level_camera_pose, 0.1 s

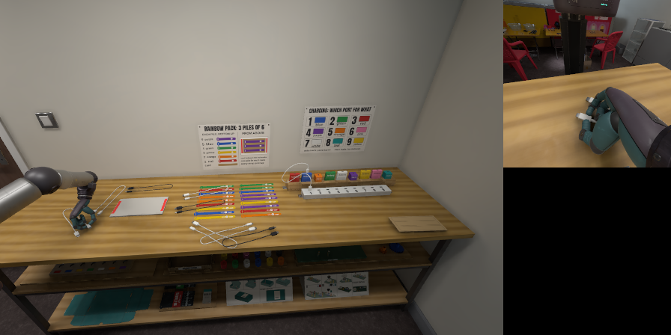R -777 815 797, 42 87 -27, -54 0 -84, 1, tips 18 35 106, 18 58 108, 7 44 68, -10 40 61, -21 39 55. Base. Camera 823, 0 52 85, 100 0 0
R306704449542587473446500416001t500500500i500500500m500500500r500500500l500500500 B500500500

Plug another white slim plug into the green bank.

R306703449542587473446500416000t502518489i504482488m500500498r500500498l500500499
